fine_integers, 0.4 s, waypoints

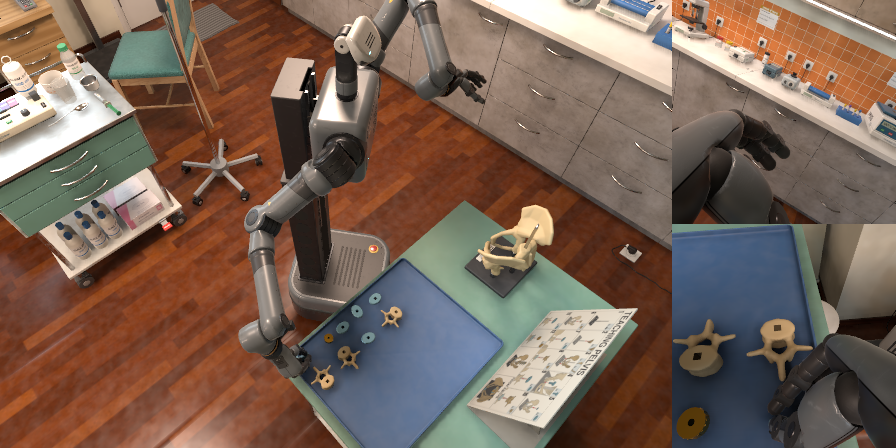R 42 -646 30, 25 55 -79, 49 -78 -39, 0, tips 16 37 122, 24 52 125, 6 44 74, -13 40 66. L 457 240 355, 86 2 -51, 3 -100 0, 72, tips 17 -2 123, 28 -91 124, 6 -90 125, -17 -91 121. Base. Camera 269 -1070 1389, -14 55 -82, 98 20 -3
4196,-64595,2952,-25081,-5693,-5275,0,1558,3743,12203,2391,5207,12493,560,4386,7430,-1313,4040,6606,45692,23965,35469,-27188,-432,-15485,7185,1696,-236,12345,2761,-9097,12432,560,-9044,12497,-1655,-9107,12094,0,0,0

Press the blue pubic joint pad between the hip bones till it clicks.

5180,-65332,2808,-25073,-5696,-5307,0,1685,3853,12182,2378,5140,12406,560,4400,6882,-1317,4043,6128,45704,23919,35478,-27187,-431,-15484,7194,1694,-261,12347,2742,-9113,12431,560,-9058,12499,-1699,-9091,12094,0,0,2
